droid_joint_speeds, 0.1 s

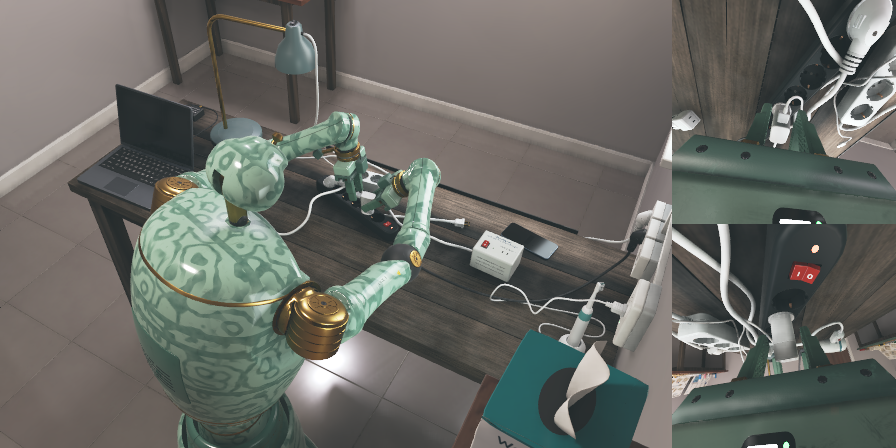R joints 82 -5 -47 43 120 -108 -39, 592 87 896, -26 66 -71, -93 -37 0, 44. L joints 80 24 -50 89 121 -137 35, 575 126 920, 6 -18 -98, 93 36 -1, 34. Torso joints 226. Base. Camera -332 -769 2029, 49 53 -70, 72 -69 -2

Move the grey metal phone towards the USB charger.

[0.12, 0.15, 0.05, 0.08, 0.22, -0.24, 0.17, 0.60, 0.27, 0.09, -0.12, 0.02, 0.32, -0.06, 0.15, 0.69, 0.000, 0.000, 0.000, 0.00]
